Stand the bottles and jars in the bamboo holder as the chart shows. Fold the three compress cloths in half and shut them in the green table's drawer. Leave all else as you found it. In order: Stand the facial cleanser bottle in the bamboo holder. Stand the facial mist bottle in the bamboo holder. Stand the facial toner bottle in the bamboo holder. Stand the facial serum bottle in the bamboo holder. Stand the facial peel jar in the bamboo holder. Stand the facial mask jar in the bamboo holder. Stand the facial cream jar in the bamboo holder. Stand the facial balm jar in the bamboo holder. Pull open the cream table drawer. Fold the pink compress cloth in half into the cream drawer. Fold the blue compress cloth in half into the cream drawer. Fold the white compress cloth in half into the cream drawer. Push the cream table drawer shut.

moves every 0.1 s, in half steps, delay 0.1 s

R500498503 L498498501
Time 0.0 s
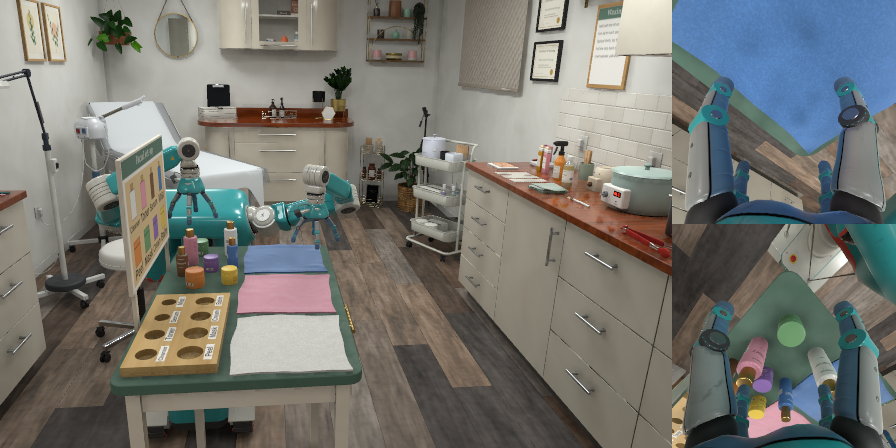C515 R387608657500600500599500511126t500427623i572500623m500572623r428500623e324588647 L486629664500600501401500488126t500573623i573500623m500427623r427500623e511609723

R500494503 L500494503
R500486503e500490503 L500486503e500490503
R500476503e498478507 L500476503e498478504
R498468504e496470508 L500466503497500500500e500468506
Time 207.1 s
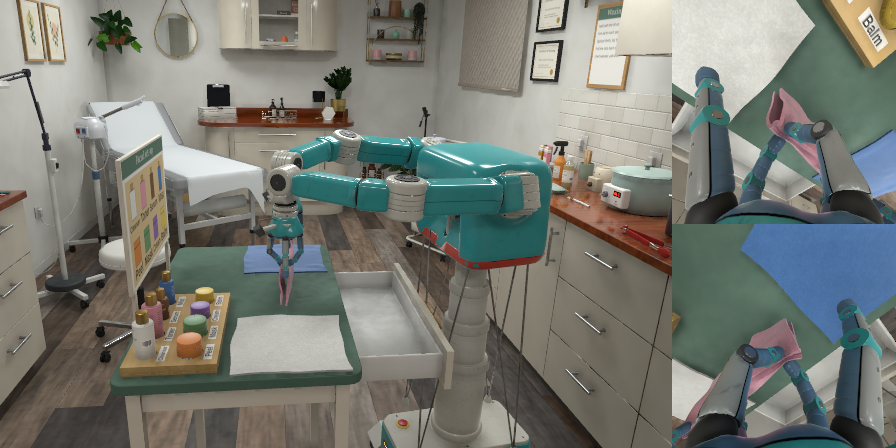C515 R467610613500600500600500508003t500492621i575500622m500508620r424500621e509553672 L472611559500600500400500491003t500509621i585500618m500493619r424500622e542560538

R518498503 L518496503500502503500
R534496506500498503500 L537496503
R549496506500498503500 L552496503500498503500
R562496508500498506500 L565496506500498503500
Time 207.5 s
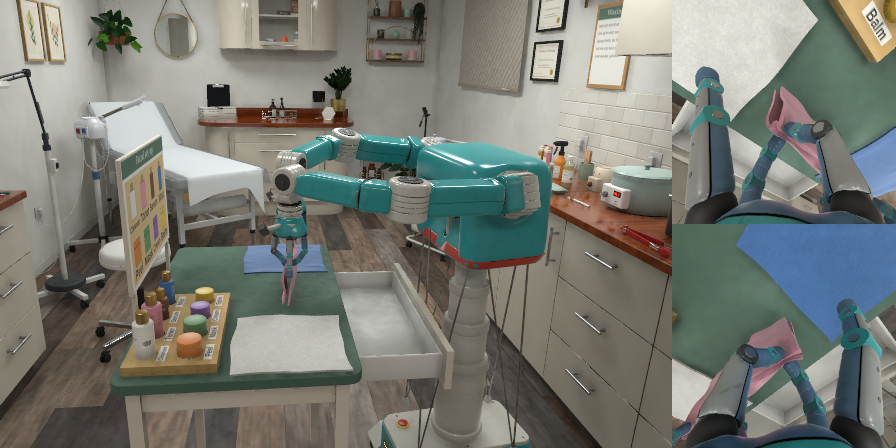C515 R471610613499600500600501509003t500492621i575500622m500508619r424500621e508551676 L476611559499600500400499492003t500509621i585500618m500493619r424500622e544561532

R569498510e495474538 L572498508500498506500
R567498509498498504500 L573498506500498506500
R563498507500498506500 L569500505498498504500
R560502510500498506500 L565502506498496504500
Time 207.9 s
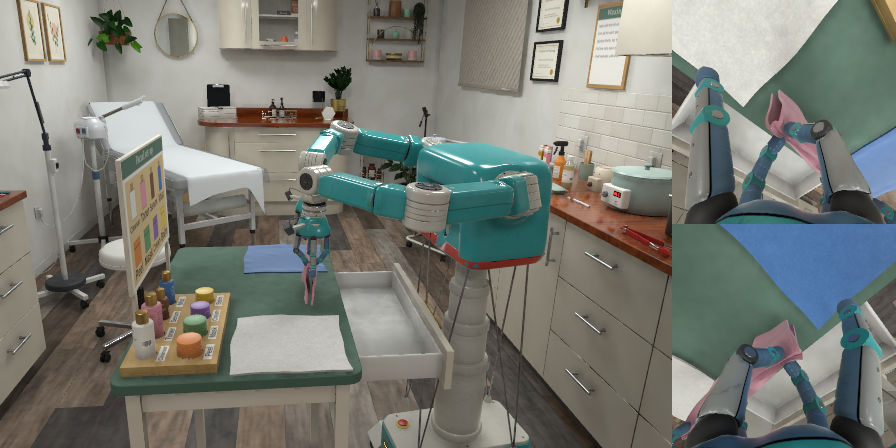C515 R486610615495600499599506510003t500492621i575500622m500508619r424500621e506545685 L492611561495600499401495491003t500509621i585500618m500493619r424500622e554561517

R559506508500498506500 L564506504500496506500
R556508508500498506500 L561508504500498506500
R556510508500498506500e503486503 L561512504500498506500
R553520508501498507500 L558520504500498506500
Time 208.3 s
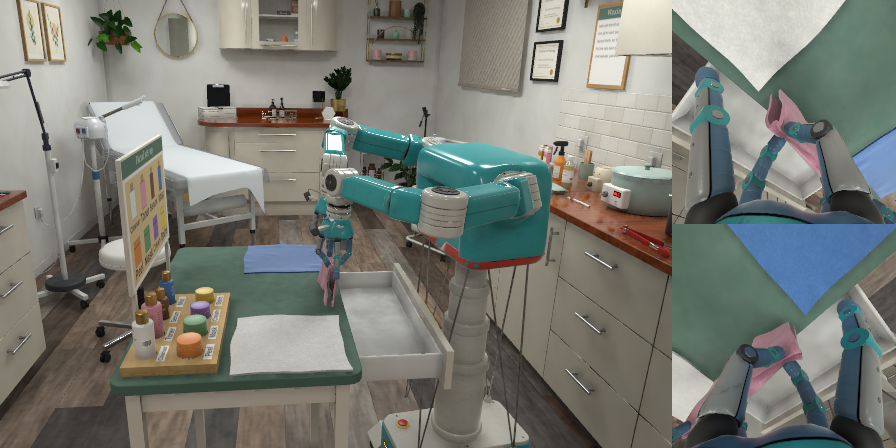C515 R497612616491600498599510511003t500491621i575500622m500508619r424500621e506544687 L503612562491600499401491489002t500509621i585500618m500493619r424500622e559561511

R553530508501498507500 L556530505500498506500
R548542507500500506500 L549542503498498507500
R538552508500500506500 L539552503500500506500
R525558505 L527556501500500506500
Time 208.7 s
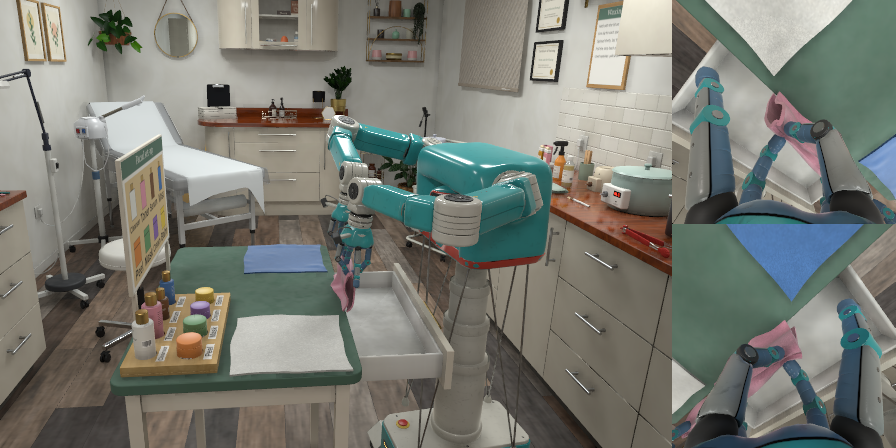C515 R507618617485599498598515512003t500491621i575500622m500507619r424500621e507543686 L514619563486599498402485488002t500509621i585500618m500494619r424500622e565564506

R515558503501500504500 L514558498
R510558502 L507558499
R507556502 L507556499498500501500
R504550502e498526491 L507550499
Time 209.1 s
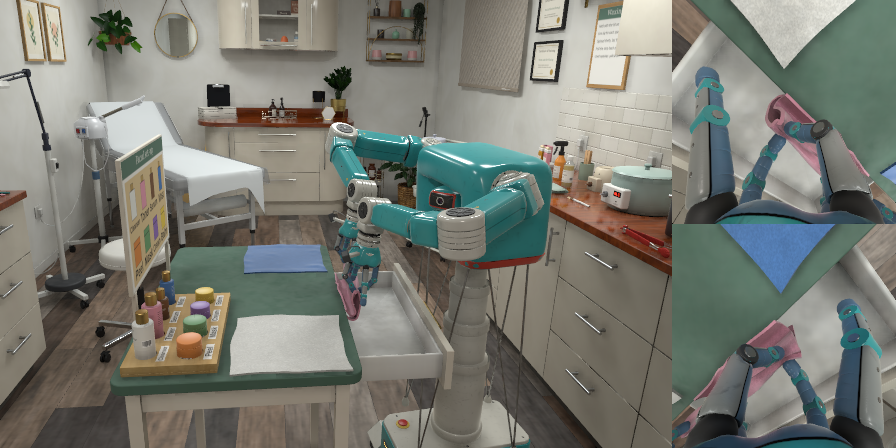C515 R511631617483598498598517512003t500491621i575500622m500507619r423500621e506550683 L518631564483599498402483488002t500509621i585500618m500494619r424500621e567571504

R504542502 L504544499
R504536502 L504538499
R505532503 L506532498
R511528504 L513526500
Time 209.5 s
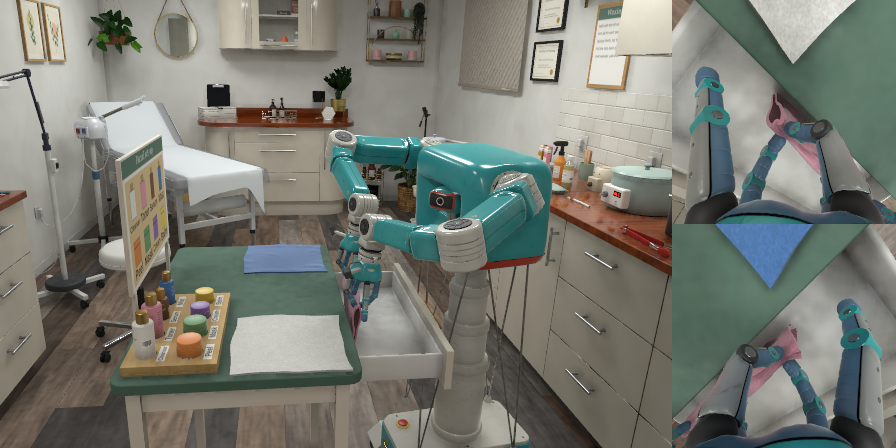C515 R512640617483598498598517512003t500491621i575500622m500507619r424500621e506555681 L519641564483598498402483489002t500509621i585500618m500494619r424500621e567577505

R519522505 L521522500
R529520507 L530520501
R534518506 L534518500
R536520506 L535520502
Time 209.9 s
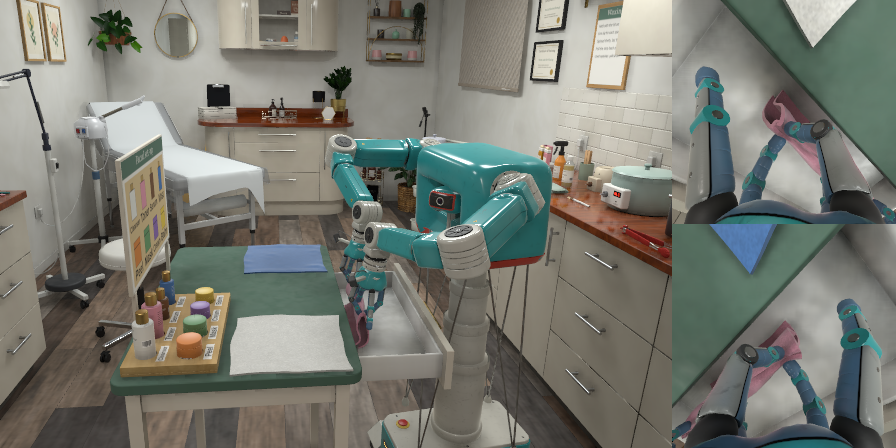C515 R516646618483598498598517512003t500491621i575500622m500507619r423500621e506559679 L523646564482598498402482489002t500509621i585500618m500494619r424500621e569580504

R535522507500500503500 L535522502498498501500
R535524507 L535524502
R534524506500500503500 L533524501500500503500
R531526506501500504500 L533526501498500504500
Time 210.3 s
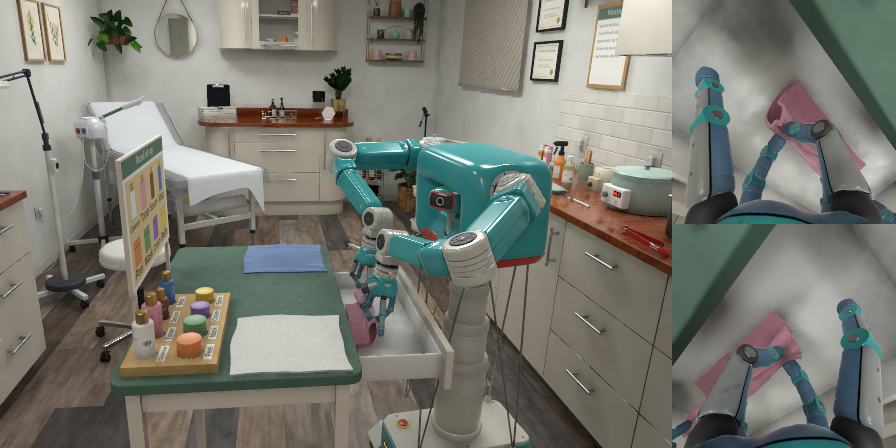C515 R524651619482598497598518512003t500491621i575500622m500507619r423500621e506562677 L531651565482598498402482488002t500509621i585500618m500494619r424500621e572584503

R532528507 L533528501
R529528507 L530528501498500501500e512516498
R528528505500500503500 L527528501498500501500e512516498
R525526505 L526526499e513520500
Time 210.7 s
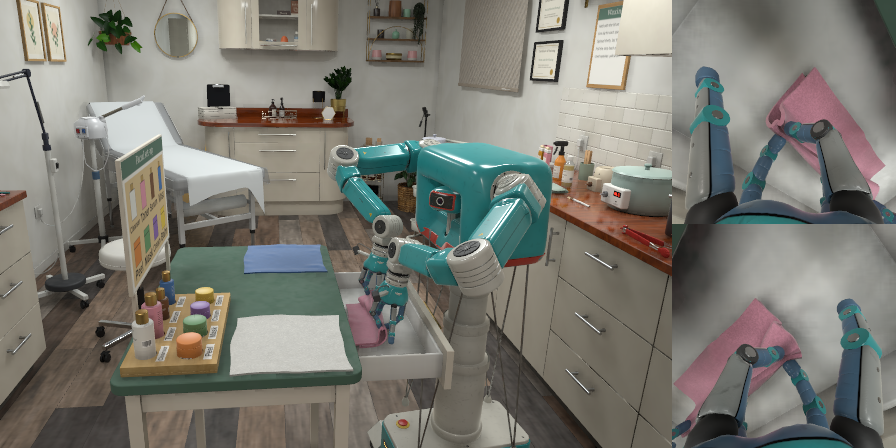C515 R530657620480598497597520512003t500491621i575500622m500507619r423500621e508567673 L537657566480598498403480489002t500509621i585500618m500494619r424500621e575588502

R524526506 L524526501t500480486e510518499
R519522505 L521522500
R517518504 L516520500
R511516504 L512516498
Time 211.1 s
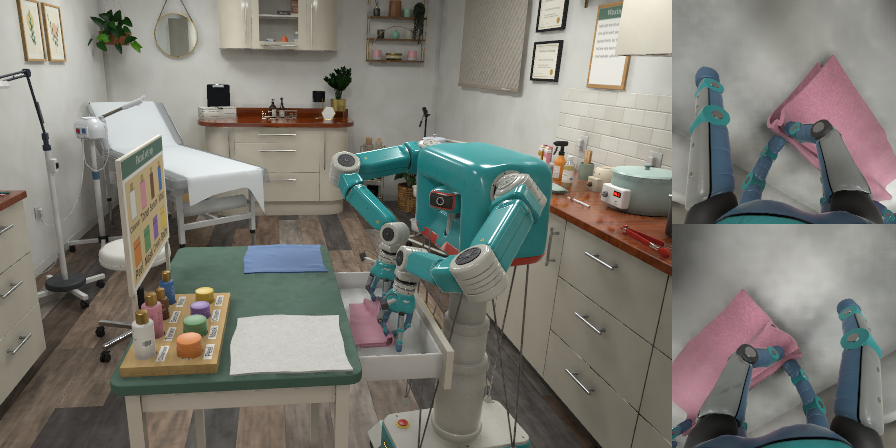C515 R536662620479598497597521512003t500491621i575500622m500507619r423500621e509573670 L542663567479598498403479488002t500509621i585500618m500494619r424500621e578592502

R507512502 L509512498
R503508503 L506508498
hold
hold
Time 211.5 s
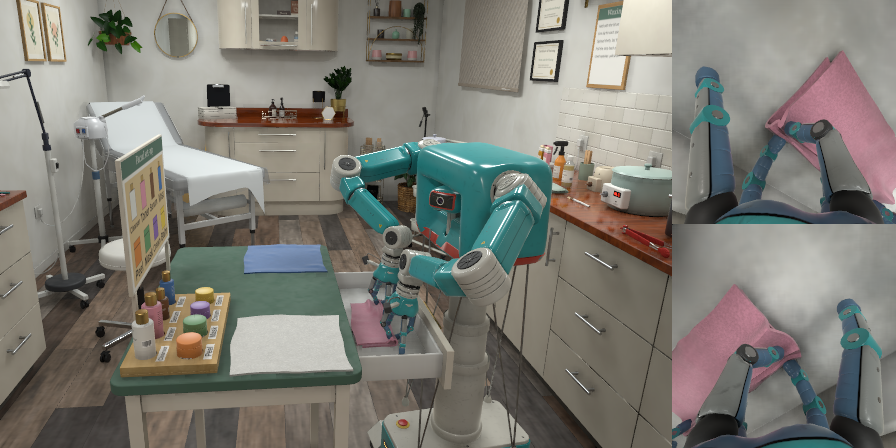C515 R537664620479598496597521512003t500491621i575500622m500507619r423500621e510574670 L544665567479598498403479489002t500509621i585500618m500494619r424500621e578593502

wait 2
R501500502503498497500t500516488i502500499m500479484r499500500 L502504496497498497500t500483488i501500499m500519485r499500500
R501498502503498495500t500502496i510500495m500495495r492500496 L502504493498498494500t500497496i504500497m500504496r491500495
R500496503502500493500t500485501i515500492m500515503r487500493 L500504494498498491500t500514501i507500495m500484503r484500490
R500496503502500493500t500480502m500522504r485500491 L502500496498498491500t500520502i508500494m500477504r484500489
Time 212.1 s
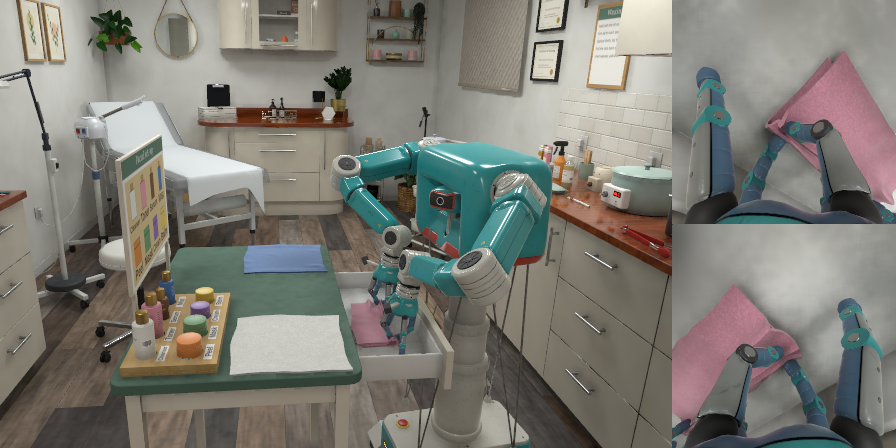C515 R537664620481598497597519512005t500490621i580500620m500508619r420500620e509574671 L544665567481598498403481488005t500510621i585500618m500493619r420500620e578592502

R501496502504500492500t500479503i511500492m500525505r486500490 L502496499499500490500t500522503m500475504r485500489
R502494499502500490500t500489501m500515502r493500494 L501494502501500492500t500513502m500485503
R502492499501500492500i505500496m500506500r496500496 L501494502501500492500t500504500i503500497m500494501r496500497
R502492499501500492500t500501500i505500496r497500498 L503492500501500492500t500499500i503500497
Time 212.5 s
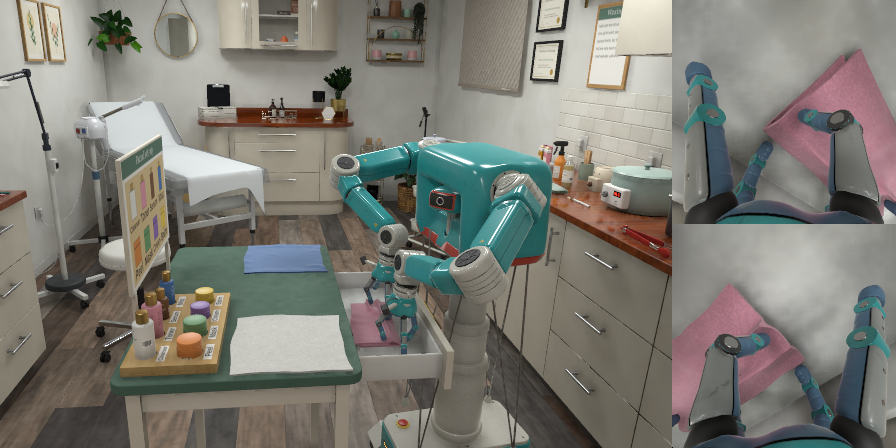C515 R537664621487599498598513512046t500470623i592500612m500529623r406500611e509573672 L544665566487599498402487487047t500531623i590500614m500471623r405500609e577592502

R502490499501500492500t500501500m500499500 L502490499501500492500m500501500
R500488500502500493500 L500488500501500492500
R498486501502500493500 L498486501501500492500
R500484500502500493500r499500499 L500482500502500493500
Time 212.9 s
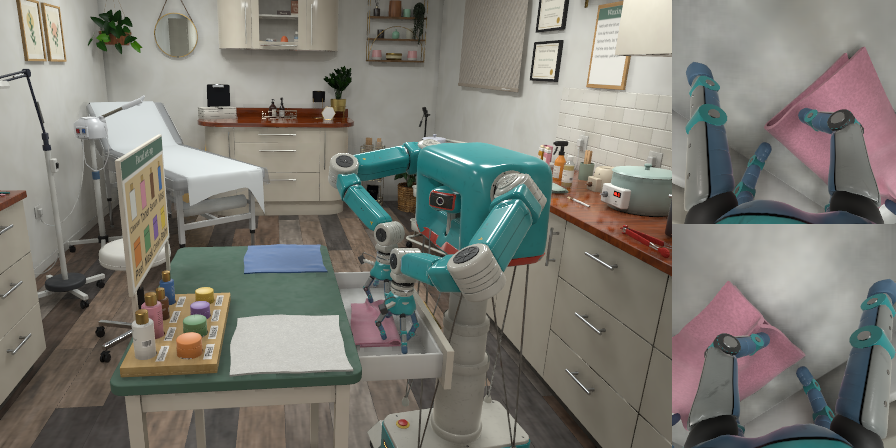C515 R537662621493600499599507512046t500470623i596500609m500530623r404500609e508573674 L545663566494600498401493487047t500530623i590500614m500470623r404500608e576590503

R500476500500500494500 L500476500500500494500
R500466500500500494500 L500466500500500494500
R496456501 L497456503
R494448500500498497500e495462509 L496448501500500497500
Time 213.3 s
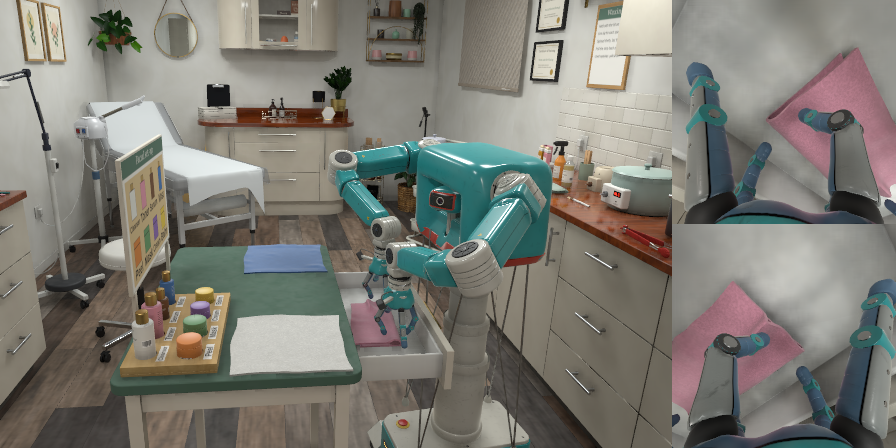C515 R537657621498600500599502512046t500470623i596500609m500530623r405500610e507570676 L544659566498600499401498487046t500530623i589500614m500470623r404500608e574587502

R493438501e495454512 L492438499
R489430499e496454514 L490430498
R487428500e497454515 L489428499
R486432499e499456511 L486432499
